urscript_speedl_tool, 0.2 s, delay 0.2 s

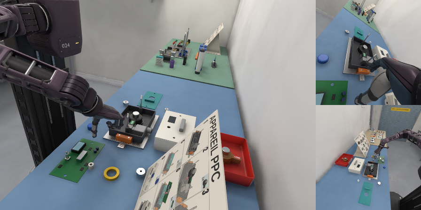R -122 410 508, -1 100 1, 75 0 67, 71, tips 12 -3 104, 19 81 105, 5 81 105, -8 34 56, -18 33 50. Base. Camera 1358, 6 50 86, 99 -11 0

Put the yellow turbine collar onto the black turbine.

speedl(in_tool([-0.123, -0.012, 0.029, -0.01, 0.00, 1.14]), a=5)
rq_move(28)
set_thumb([0.000, 0.000, 0.000])
set_index([0.000, 0.000, 0.000])
set_middle([0.000, 0.000, 0.000])
set_ring([0.000, 0.000, 0.000])
set_little([0.000, 0.000, 0.000])
set_base([0.000, 0.000, 0.00])
